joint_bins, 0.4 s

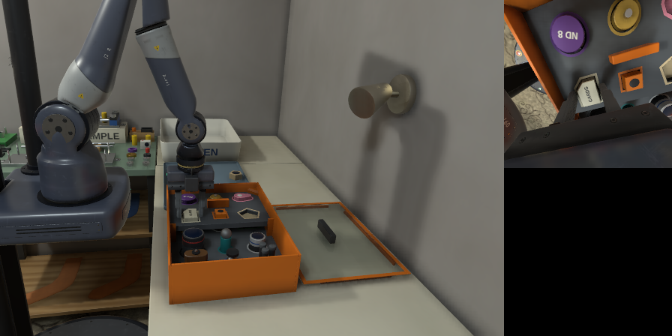R joints 6 33 125 -1 22 -95, 330 -28 83, -1 0 -100, 100 0 -1, 44. Torso joints 503. Base. Camera 269 -869 533, 23 90 -36, 97 -22 7

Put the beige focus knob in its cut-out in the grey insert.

125 117 127 128 140 131 102 128 128 128 128
